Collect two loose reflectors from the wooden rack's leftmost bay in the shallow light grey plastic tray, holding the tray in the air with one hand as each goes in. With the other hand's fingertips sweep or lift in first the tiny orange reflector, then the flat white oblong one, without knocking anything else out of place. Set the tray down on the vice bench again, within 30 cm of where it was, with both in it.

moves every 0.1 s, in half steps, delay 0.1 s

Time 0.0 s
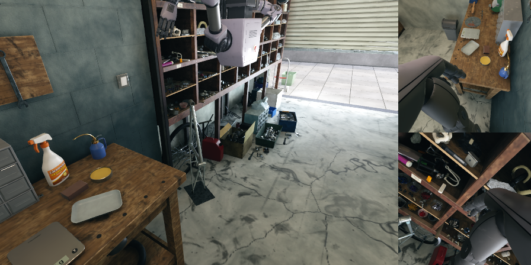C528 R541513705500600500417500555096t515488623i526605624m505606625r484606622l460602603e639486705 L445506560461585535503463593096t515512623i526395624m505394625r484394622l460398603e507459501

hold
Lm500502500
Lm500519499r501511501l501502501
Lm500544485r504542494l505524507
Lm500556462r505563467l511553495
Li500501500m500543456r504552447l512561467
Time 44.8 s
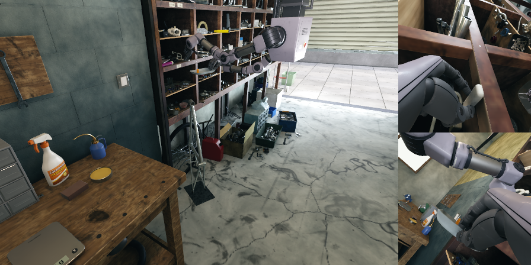C528 R521586703442560445464421451000t516542624i521555626m505554625r489553621l471550610e620585704 L465567724444577530469514406007t514469624i522437625m505457571r489460563l473463557e546555646

Lm500500497l500500498
Lm500500497r500500497l500500498
Lm500500497r500499497l500500498
Rr500496498 L502492499
L506482498t503490497m500500497r500499498l500499498
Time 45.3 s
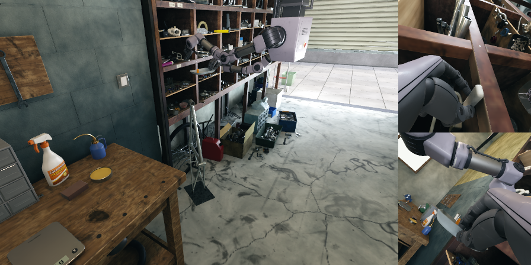C528 R521586703442560445464421451000t516542624i521555626m505554625r489553621l471550610e620585704 L465567724444577530469514406007t514469624i522437625m505457566r488459559l473463554e546555646

L513470494498500501500
L522464490m500499498r500499498
L538464482496506501500l500499499
L556468472491512501500
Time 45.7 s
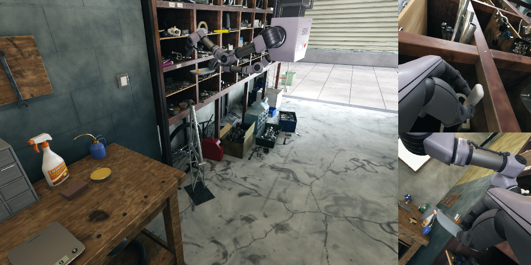C528 R521586703442560445464421451000t516542624i521554626m505554625r489554621l471550610e620585704 L468560722443577530468513406007t515469624i522437625m505456564r488458557l473462552e547556647

L569474459489518502500
L574488446494520502500
L573504433503520498500m500499499r500499500l500499499
L566524423514520496500
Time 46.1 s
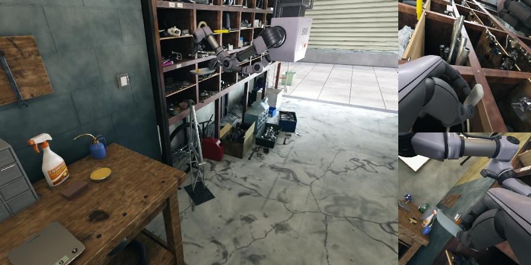C528 R521586704442560445464421451000t516542624i521554626m505554625r489554621l471550610e620585704 L483556713446577533456508410007t515469624i522437625m505456563r488458556l472461552e551564645

L563542422516518494500
L562554430511514495500
L560560439504510495500
L555564445496506498500
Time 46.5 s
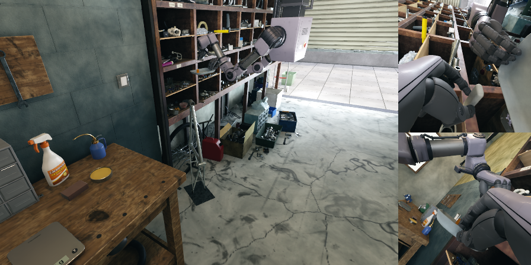C528 R521586703442560445464421451000t516542624i521554626m505554625r489554621l471550610e620585704 L497565698452575546447517417008t515469624i522437625m505455563r488457556l472460551e556582630

L543564457493504500500
L529562471494502502500
L514552486
L507542493497500499500
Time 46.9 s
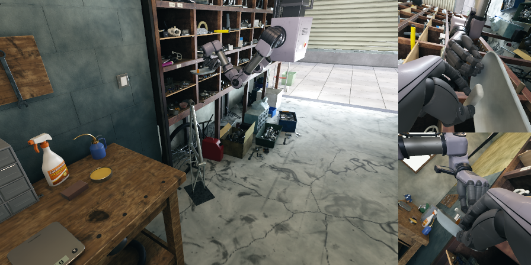C528 R521586703442560445464421451000t516542624i521554626m505554625r489554621l471550610e620585704 L505577690452576544446514417008t515469624i522437625m505455563r488457556l472460551e564593621

L501534497
L500530500
L500520500
hold
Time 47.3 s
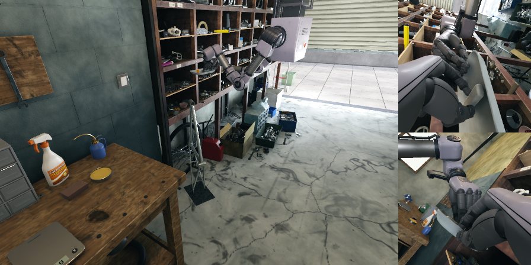C528 R521586703442560445464421451000t516542624i521554626m505554625r489554621l471550610e620585704 L505585689453577543446513417008t515469624i522437625m505455563r488457556l472460551e568596618

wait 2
Lt501495499i500505499
Lt500501500i500499500
hold
Lt500501500
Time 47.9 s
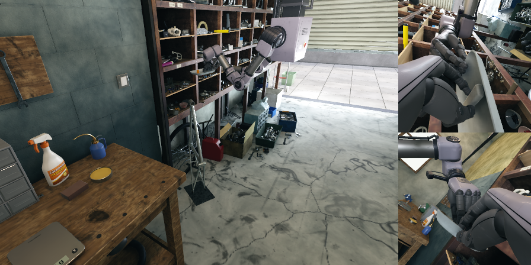C528 R521586703442560445464421451000t516542624i521555626m505554625r489554621l471550610e620585704 L505585689453577543446513417009t515469624i522437625m505455563r488457556l472460551e569596618

Lt500501500i500499500
Lt500501500i500498500
Lt500506500i500495500m500500501r500500501l500500501
Lt500508500i500493500m500501505r500502505l500501504
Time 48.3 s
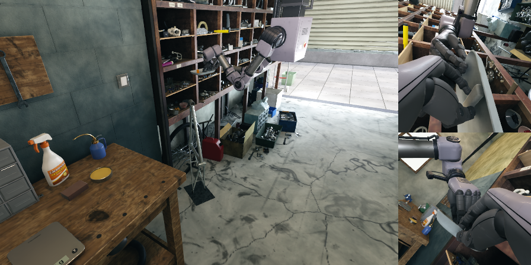C528 R521586703442560445464421451000t516542624i521555626m505554625r489554621l471550610e620585704 L505585689453577543446513417011t515471624i522435625m505455563r488457556l472460551e569596618

Lm500502507r500501505l501502505
Lt500504500m500502508r500501505l501502506
Lm500500506r500501505
Li500499500m500500504r500501504l500500503
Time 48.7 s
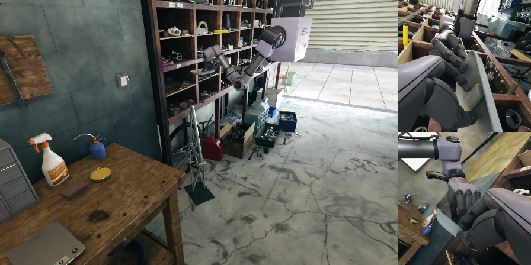C528 R521586703442560445464421451000t516542624i521555626m505554625r489554621l471550610e620585704 L505585689453577543446513417021t515479624i523428625m505457569r488458561l473462556e569596618

Lm500499503r500501503l500500502
L500498500
Rt502521491r500497498 L500488500m500500501
L500474500r500500501
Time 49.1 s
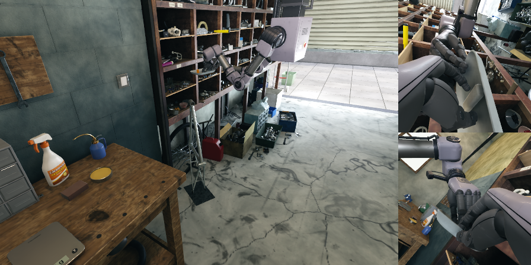C528 R521586703442560445464421451000t516542624i521554626m505554625r489554621l471550610e620585704 L505585689453577543446513417022t515479624i523427625m505456574r489460565l473462559e569596618

L498460497
L496450491501500497500
L493446471501500494500
L488446446502498492500
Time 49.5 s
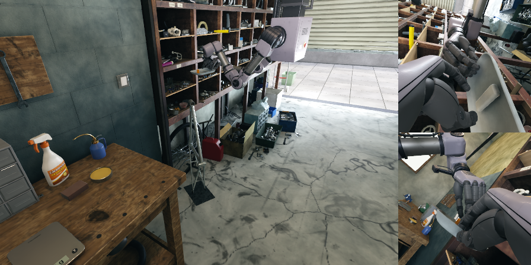C528 R521586704442560445464421451000t515542624i521554626m505554625r489554621l471550610e620585704 L505576688454577544446514417022t515479624i523427625m505457574r489460566l473462559e565594619

L481454428502498492500
L476456417504498492500
L478456416505500497500
L480454412504502502500
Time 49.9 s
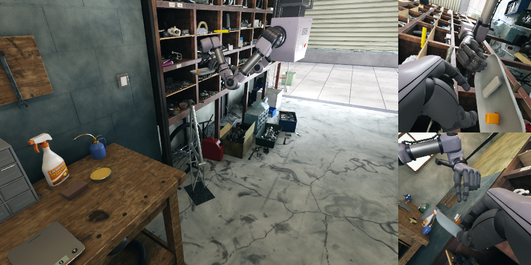C528 R521586704442560445464421451000t515542624i521554626m505554625r489554621l471550610e620585704 L501566673457579544448518417022t515479624i523427625m505457574r489460566l473462559e551590600

L484456422500504507500
L491464436496504508500
L495476460494502506500
L497490481
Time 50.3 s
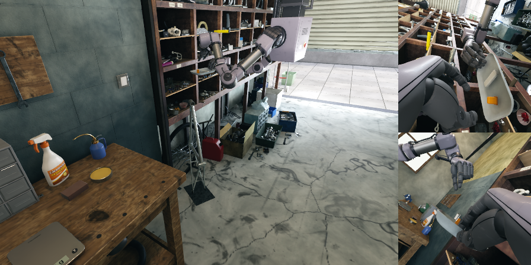C528 R521586703442560445464421451000t515542624i521554626m505554625r489554621l471550610e620585704 L498557658454577544445515418022t515479624i523427625m505457574r489460566l473462559e540577570

hold
hold
Rt503521491r500497499
B501502502
